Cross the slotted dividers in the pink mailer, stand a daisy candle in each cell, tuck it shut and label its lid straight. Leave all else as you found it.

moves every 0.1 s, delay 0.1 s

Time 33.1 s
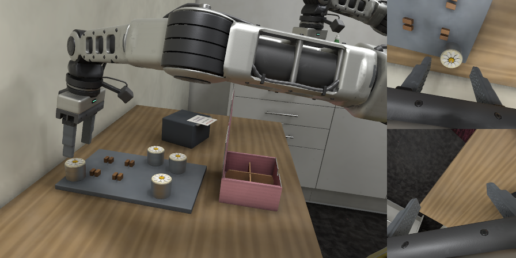C520 R582534475500600500425500434110e649491499 L441572404484599503483500401065e502508352

hold
hold
L499510500500500501496
L499519500500500500493
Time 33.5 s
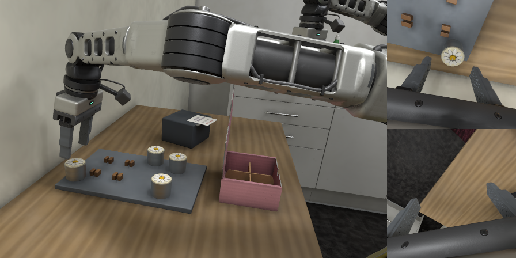C520 R582534475500600500425500434110e649491499 L440572404483599503483500402065e502509353

L499522500
L500518501
L500510501
L500503500
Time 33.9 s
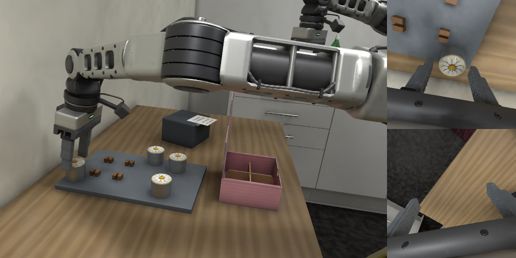C520 R582534475500600500425500434110e649491499 L440581404483599503483500402058e501512355

hold
L500500500500500501483
hold
L500500500
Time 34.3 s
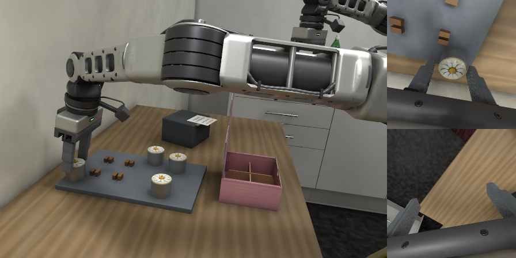C520 R582534475500600500425500434110e649491499 L440581404483598503483500401043e501513355

hold
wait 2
L500489500
L502476501
L511466505
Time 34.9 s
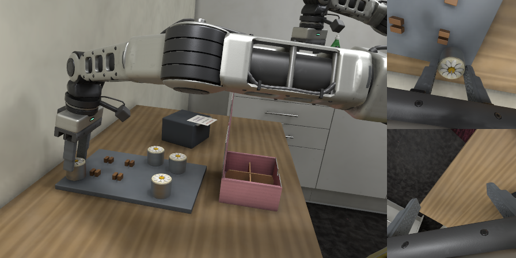C520 R582534475500600500425500434110e649491499 L440580404483598503483500402043e501512354

L522463510
L535468515e503481489
L543476519e503483492
L547480521
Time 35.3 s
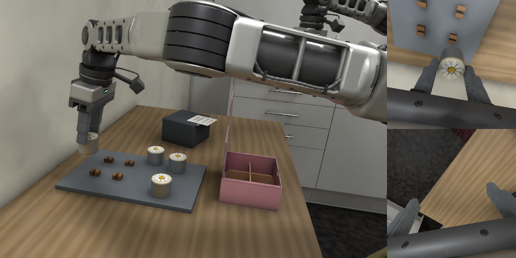C520 R582534475500600500425500434110e649491499 L449565409482598503483500402043e503505350

L547481521
L547481521
L548481521500500499500
L548480522
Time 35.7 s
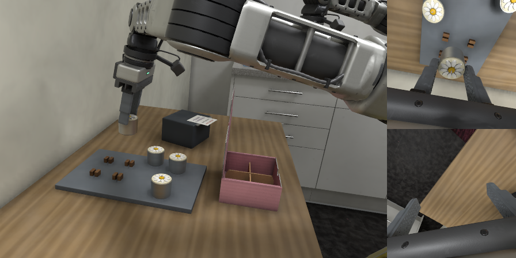C520 R582534475500600500425500434110e649491499 L469556419482598503483500401043e504500349

L547481521e505484514
L548481520e506482516
L548482519e506484518
L549482518e507485520
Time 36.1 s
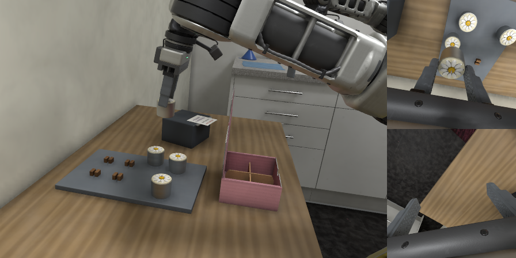C520 R582534475500600500425500434110e649491499 L490548429482598503483500401043e505493355

L549483517e509484521
L550484515
L551485512
L553489506
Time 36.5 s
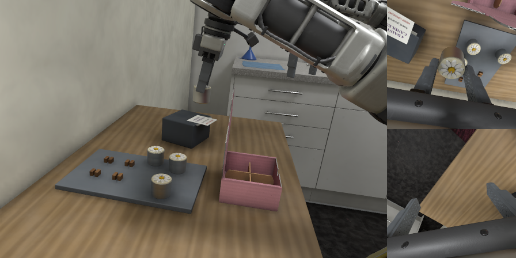C520 R582534475500600500425500434110e649491499 L511540437482598503483500401043e509486365

L552496498
L543512485e504493502
L531526474
L518536468
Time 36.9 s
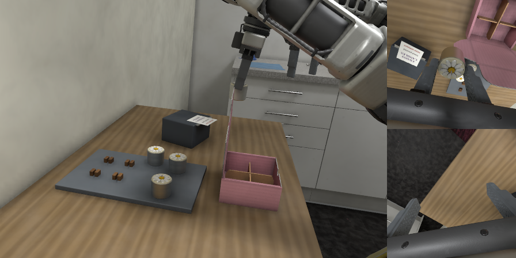C520 R582534475500600500425500434110e649491499 L533540437482598503483500402043e512481370

L509542466
L502542468
L498539471e490516483
L498531477
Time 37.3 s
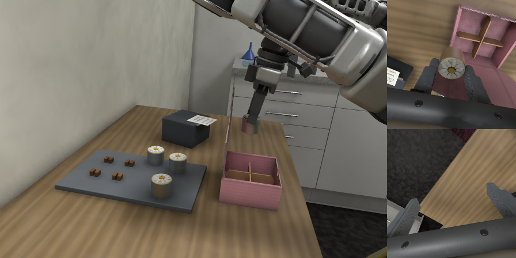C520 R582534475500600500425500434110e649491499 L538557424483598503483500401043e508487364

L499521484
L499510492
hold
hold
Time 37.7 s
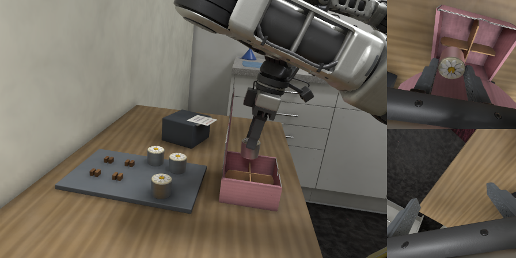C520 R582534475500600500425500434110e649491499 L538567416483598503483500401043e506492359

L492508502
L485517503500499500500
L488523502
L494525502
